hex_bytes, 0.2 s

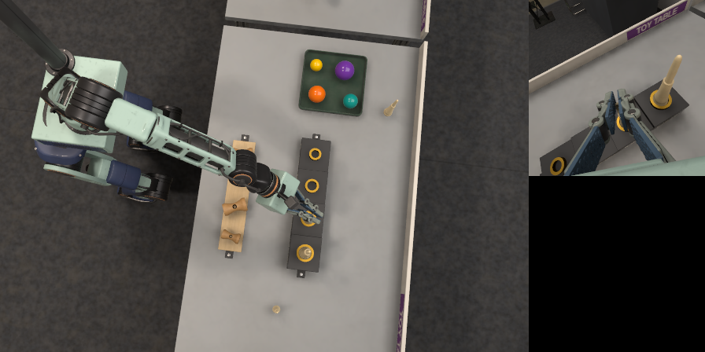R 129 1317 124, 65 68 -33, -43 -2 -90, 7. Base. Camera 1499, 0 98 17, 100 0 0

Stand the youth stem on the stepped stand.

8008008007FD7F67FBFFF800800800
